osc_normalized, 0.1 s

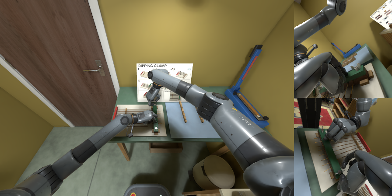R 656 -56 68, 15 -23 -96, -51 82 -27, 7, tips 18 30 107, 25 63 109, 6 44 74, -13 40 67. L 510 -51 51, 20 -58 -79, -26 75 -61, 0, tips 23 -44 81, 24 -50 125, 6 -44 75, -13 -40 67. Base. Head 0 46. Camera 155 0 649, 69 0 -73, 0 -100 0

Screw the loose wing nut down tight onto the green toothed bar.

[0.000, 0.000, 0.000, 0.000, 0.000, 0.000, 0.86, 0.000, 0.000, 0.000, 0.000, 0.000, 0.000, 0.000, 0.000, 0.000, 0.000, 0.000, 0.000, 0.000, 0.000, 0.000, 0.000, 0.000, 0.000, 1.00, 0.000, 0.000, 0.000, 0.000, 0.000, 0.000, 0.000, 0.000, 0.000, 0.000, 0.000, 0.000, 0.000, 0.000, 0.000, 0.000, 0.000]
